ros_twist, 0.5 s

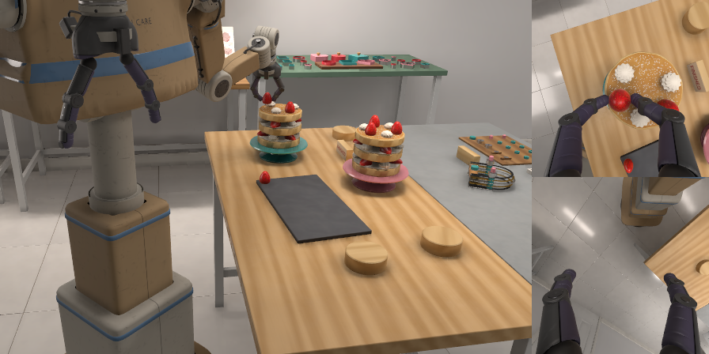R 365 -249 1301, 0 0 -100, 0 100 0, 126, tips 0 -74 146, 0 74 147. L -99 719 1071, -21 34 -92, 84 54 1, 29, tips 0 22 146, 0 -23 146. Base. Camera 941 -661 1522, -55 73 -40, 79 61 3

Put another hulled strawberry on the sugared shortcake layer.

right_twist: {linear: {x: 0.000, y: 0.000, z: 0.000}, angular: {x: 0.00, y: 0.00, z: 0.00}}
right_gripper: {position: 0.126}
right_thumb: {thumb_x: 0.000, thumb_y: 0.000, thumb_z: 0.000}
right_index: {index_x: 0.000, index_y: 0.000, index_z: 0.000}
left_twist: {linear: {x: -0.003, y: -0.001, z: -0.036}, angular: {x: -0.01, y: -0.01, z: -0.01}}
left_gripper: {position: 0.014}
left_thumb: {thumb_x: 0.000, thumb_y: 0.000, thumb_z: 0.000}
left_index: {index_x: 0.000, index_y: 0.000, index_z: 0.000}
cmd_vel: {linear: {x: 0.000, y: 0.000}, angular: {z: 0.000}}
